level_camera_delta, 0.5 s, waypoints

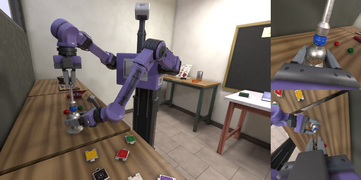R -270 129 507, 0 100 0, -92 0 -40, 15. L -275 289 508, -95 26 15, 15 0 99, 59. Base. Camera 343, 1 26 96, 100 -4 0

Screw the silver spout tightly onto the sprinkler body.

R500500500500562500485 L500500501500500500490 B500500500
